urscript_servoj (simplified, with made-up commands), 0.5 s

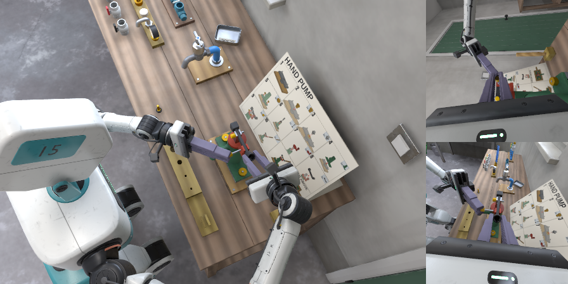R joints 101 56 -87 89 -46 68 -51, 520 -141 270, 11 76 -64, 99 -14 0, 22. L joints 21 18 -40 124 -147 27 -84, 465 -94 252, 55 -82 13, -2 -17 -98, 12. Torso joints 291. Base. Camera 212 -410 1375, 20 31 -93, 85 -53 1
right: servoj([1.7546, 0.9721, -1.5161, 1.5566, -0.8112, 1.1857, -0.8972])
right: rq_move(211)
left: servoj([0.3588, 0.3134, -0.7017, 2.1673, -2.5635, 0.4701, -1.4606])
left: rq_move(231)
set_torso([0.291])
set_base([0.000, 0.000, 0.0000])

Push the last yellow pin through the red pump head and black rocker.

right: servoj([1.7481, 0.9789, -1.5114, 1.5641, -0.8019, 1.1860, -0.9044])
right: rq_move(232)
left: servoj([0.4113, 0.3190, -0.7139, 2.1024, -2.5214, 0.4362, -1.4711])
left: rq_move(255)
